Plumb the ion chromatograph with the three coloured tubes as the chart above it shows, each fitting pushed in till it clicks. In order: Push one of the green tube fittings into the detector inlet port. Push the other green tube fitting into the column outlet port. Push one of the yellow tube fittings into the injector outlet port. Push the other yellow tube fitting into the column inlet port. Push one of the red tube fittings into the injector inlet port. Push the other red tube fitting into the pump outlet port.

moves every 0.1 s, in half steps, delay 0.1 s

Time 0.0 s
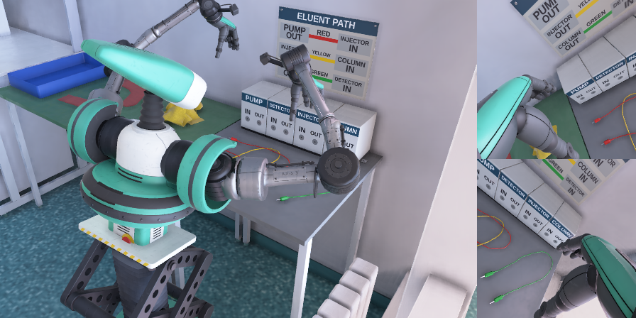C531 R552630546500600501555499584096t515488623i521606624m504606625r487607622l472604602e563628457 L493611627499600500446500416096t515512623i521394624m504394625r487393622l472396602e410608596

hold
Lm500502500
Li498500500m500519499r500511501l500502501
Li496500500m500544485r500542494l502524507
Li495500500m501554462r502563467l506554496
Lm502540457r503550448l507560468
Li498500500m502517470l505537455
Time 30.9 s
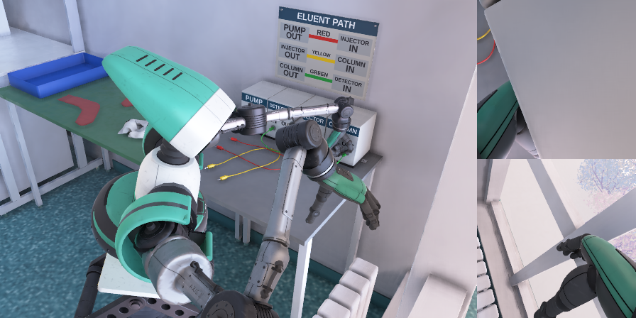C531 R556630418500600501600500505096t515488623i521606624m504606625r487607622l472604602e505624347 L607699594559580488569443456000t514464605i518443609m507455562r490457556l478459551e515650568

L501498511501518497500
L503496510495512503500
L502494508490502507500
L504494507494494505500
L505496504502492499500
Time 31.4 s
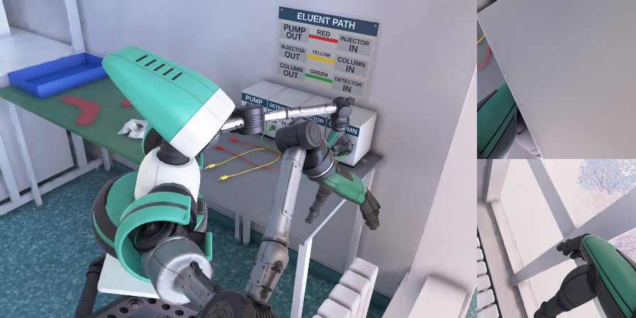C531 R555630418500600501600500505096t515488623i521606624m504606625r487607622l472604602e505624347 L607699594557580483566443452000t514464606i518443609m507455562r490457556l478459551e515650568

L505496504504494495500
hold
hold
L504496507500500500500
hold
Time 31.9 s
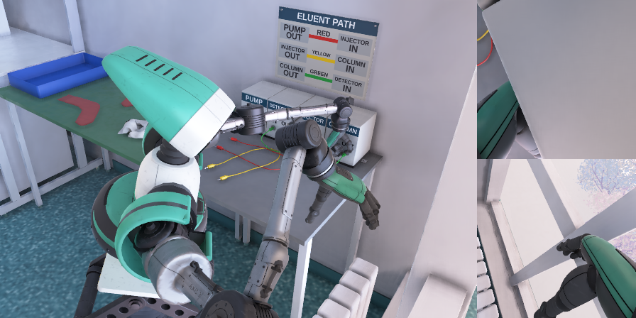C531 R555630418500600501600500505096t515488623i521606624m504606625r487607622l472604602e505624347 L607699594558580486568443454000t514464605i518443609m507455562r490457556l478459551e515650568

hold
hold
Ri499500500m500493500r500499500
Ri497500500m500467494r500480501l501492504
Ri495500500m501445473r501448487l503463506
Ri495500500m502450457r502438457l507439486
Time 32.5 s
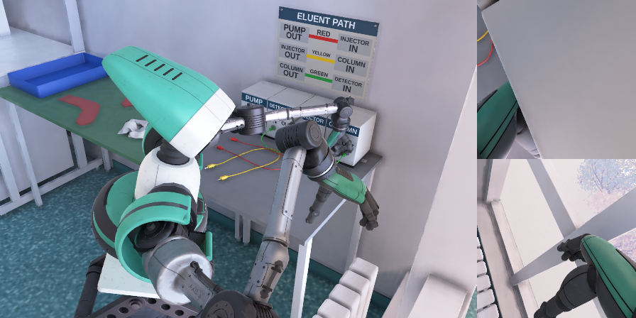C531 R555630418500600501600500505091t515488623i519606624m504583622r488593623l472599605e505624347 L607699594558580486568443454000t514464605i518443609m507455562r490457556l478459551e515650568

Rm502474461r502460447l506448460
Rl504475456
Rm500498493r501499488l500497475
Rm500499495r500500498l501500492
Rr500500498l501500498
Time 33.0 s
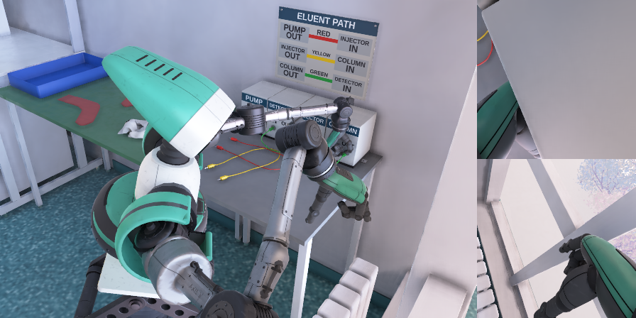C531 R555630418500600501600500505072t515488623i515605624m506544578r490540569l478539564e505624347 L607699594558580486568443454000t514464605i518443609m507455562r490457556l478459551e515650568

Rt500505502i500489502r500500497l500500496 L502496504500500500500t503488494i503513492
Rt500511502i500483500 L497496499t499500500i500501500
Rt500511501i500485496 L495496496t500501500i500499500
Rt500511499i500489489 Lt500502500i500498500
Rt500509495i501489484 L495496496t500503500i500498500
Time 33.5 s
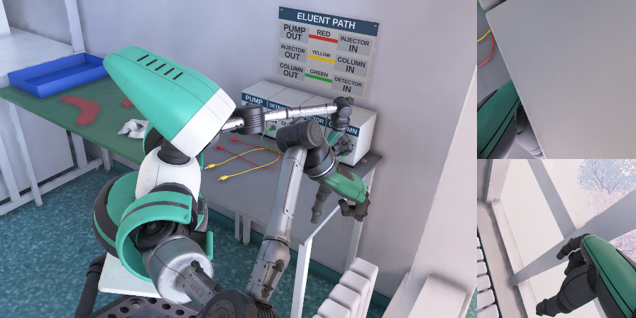C531 R556630419500600501600500505051t515499625i515587622m506543574r490540567l478539560e505624347 L607699594558580486568443454001t514465606i518442610m507455562r490457556l478459551e514650569

Rt500510489i501489488 L491492496t500503500i500497500
Rt500512484i501490494 L484486495t501508500i499491498m500501504r500502504l500501502e480492522
Rt500510487i501490499 L476476492t502507501m500501506l501502505
Rt501511492i501495499 L463464485t502505501m500500507r500502507
Rt501510497i500496499 L451450471t502501501i500499500m500500506
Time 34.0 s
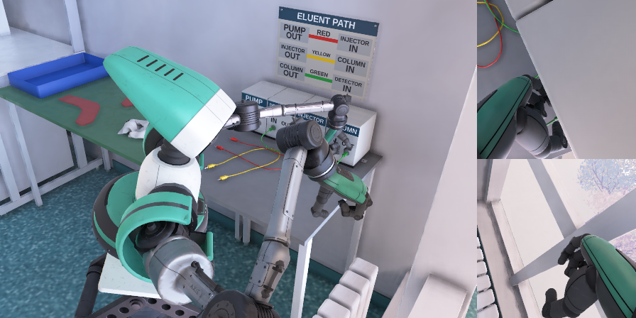C531 R556630419500600501600500505025t516517608i517570608m506543574r490540567l478539560e505624347 L603695592558580486568443454013t515473606i517433608m507456567r490459559l478460555e510649573

Rt500502499i500496499r500500499 L441440456m500500505r500500504l500500502
Rt500506498i502489496m500500498r500500498l501501498 L435434444498500501500t501500500m500500504r500500502l500500502
Rt501500500i500500501m500501500r500501500l501500500 L443442446r500500502
Rt501503500m500500501 L460460462r500500502l500500502
Rr500500501 L478478480
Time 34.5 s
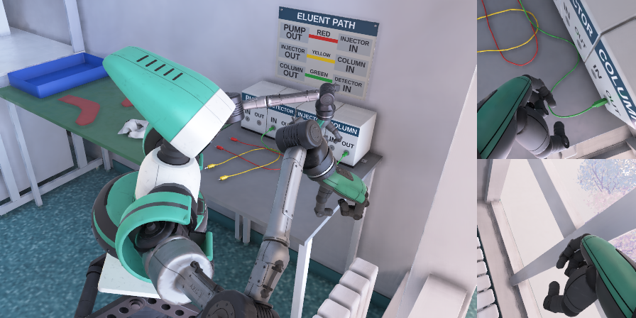C531 R556630419500600501600500505014t517525606i518564607m506544573r490540566l479539559e505624347 L588680581559580487568443454014t517473607i517432608m507456574r490459565l478461558e497646583

L491492491
Ll501500501
hold
hold
B500500503
B501502512
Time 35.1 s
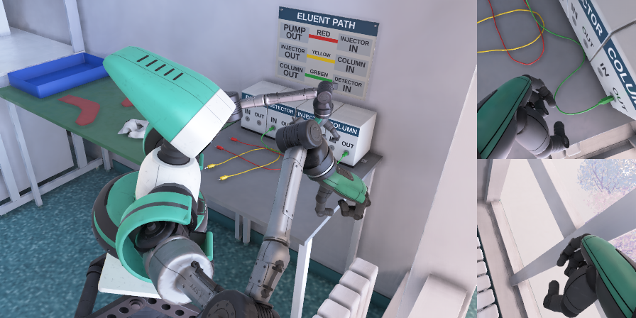C531 R556630419500600501600500505014t517526606i517567608m506543575r490540566l479539560e505624347 L586679579558580486568443454014t517473607i517432608m507456574r490459566l479461560e495646584

B501504525
B502506539
B502507551
B503508561
B503510568
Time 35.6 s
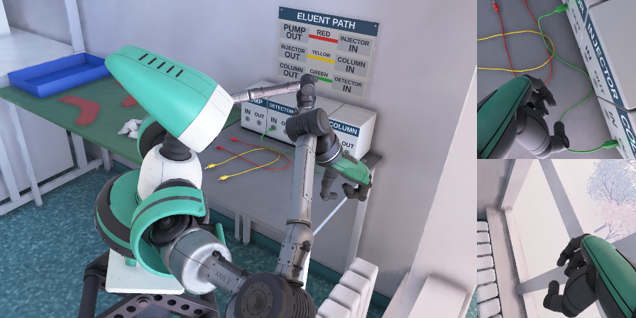C531 R561630436500600501598500518014t517526606i517567608m506543575r490540566l479539560e517624356 L570679599559580494573443463014t517473607i517432608m507456574r490459566l479461560e482646590

B503511574
B503511577
B503511578
B504511575
B503510569
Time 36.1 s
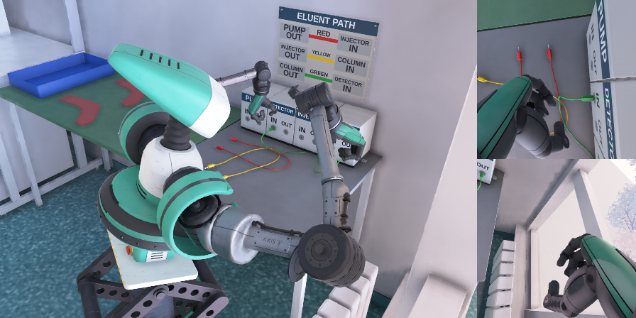C531 R565630474500600501590500544014t517526606i517567608m506543575r490540566l479539560e544624385 L530679633559580510581443485014t517473607i517432608m507456574r490459566l479461560e448646601

B503508562
B502507552
B502506540
B501504527
B501502514
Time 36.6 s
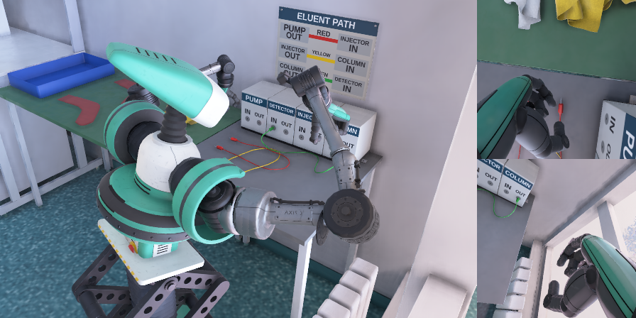C531 R561630500500600501580500561014t517526606i517567608m506543575r490540566l479539560e559624411 L496679650556580521582443500014t517473607i517432608m507456574r490459566l479461560e420646602

B501500508
B502499515
B503497529
B505496542
B507495553
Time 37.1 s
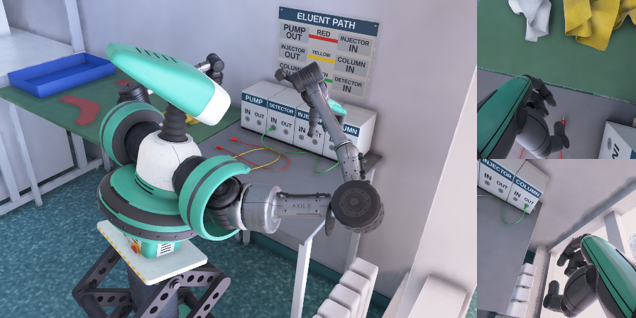C531 R561630508500600501575500566014t517526606i517567608m506543575r490540566l479539560e564624419 L485679653554580525582443506014t517473607i517432608m507456574r490459566l479461560e412646601

B508495563
B508495570
B509494575
B509494577
B509494577
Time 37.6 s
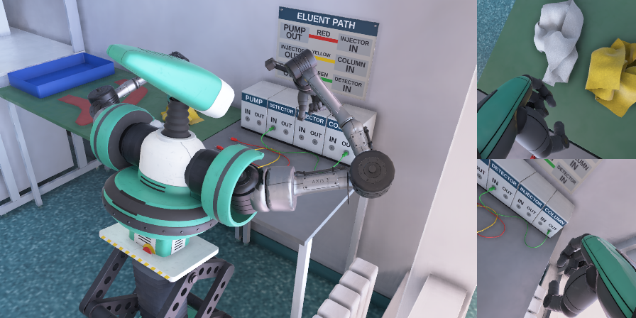C531 R554630536499600501556500583014t517526606i517567608m506543575r490540566l479539560e578624448 L445679658546580538578443526014t517473607i517432608m507456574r490459566l479461560e389646590

B509494574
B509494568
B507495560
B506496549
B504497537
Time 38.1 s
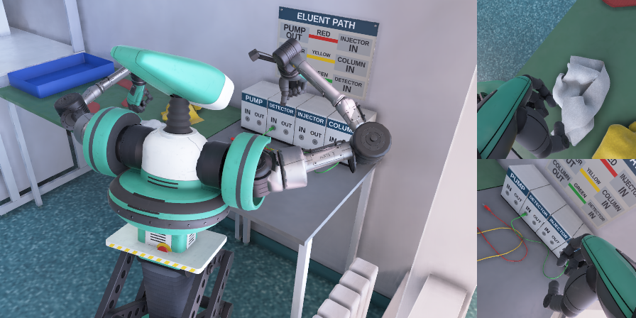C531 R541630561499600500534500594014t517526606i517567608m506543575r490540566l479539560e586624484 L406679652536580548569443544014t517473607i517432608m507456574r490459566l479461560e367646572

B503498524
hold
hold
hold
hold
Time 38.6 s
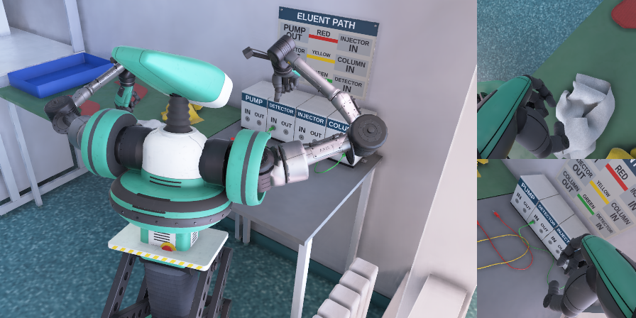C531 R537630567499600501529500596014t517526606i517567608m506543575r490540566l479539560e587624494 L397679650533580550566443548014t517473607i517432608m507456574r490459566l479461560e361646566

hold
R491512505500496500500
R482528509501492502500
R466554518501484506500
R452574525502474508500
R442588532500468509500
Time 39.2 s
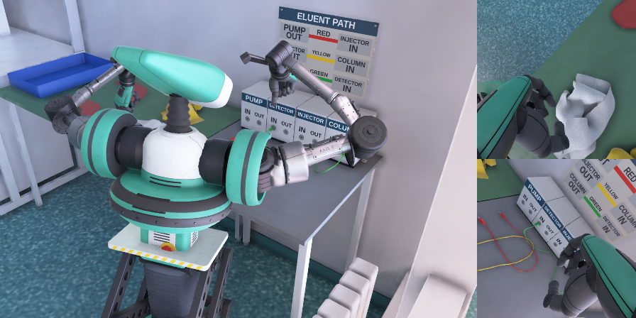C531 R533636568497600501523500597014t517526606i517567608m506543575r490540566l479539560e587626495 L397679650533580550566443548014t517473607i517432608m507456574r490459566l479461560e362646566

R437594535501466511500
R435598536501466511500
R436598533501466511500e497532524
R437598535501466511500e496532527
R437596535499466512500
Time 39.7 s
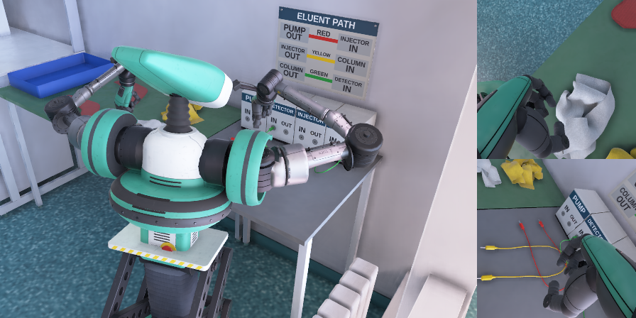C531 R517660577490599499494501600014t517526606i517567608m506543575r490540566l479539560e587635500 L397679650533580550566443548014t517473607i517432608m507456574r490459566l479461560e362646566

R437596535499466512500
R435598536499466512500
R436598538498466510500
R435596536498466510500
R435588536498468510500
